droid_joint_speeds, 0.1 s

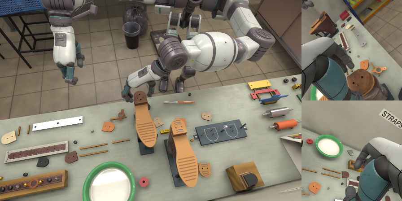R joints 152 58 -89 77 88 -79 17, 854 -458 375, 0 0 -100, 100 5 0, 30, tips 24 24 133, 24 93 135, 9 54 92. L joints 135 8 -80 71 94 -66 -11, 832 -232 243, 11 3 -99, -30 96 0, 61, tips 22 -17 153, 30 -98 154, 5 -99 155. Torso joints 277. Base. Camera 1247 -159 909, -51 -3 -86, -12 99 3

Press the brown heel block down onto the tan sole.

[0.00, 0.00, 0.00, 0.00, 0.00, 0.00, 0.00, 0.75, 0.000, 0.000, 0.000, 0.000, 0.000, 0.000, 0.000, 0.000, 0.000, -0.03, 0.01, 0.04, -0.02, 0.06, -0.01, -0.01, 0.55, 0.000, -0.009, 0.000, 0.000, 0.010, 0.000, 0.000, 0.015, 0.000, 0.000, 0.000, 0.000, 0.00]
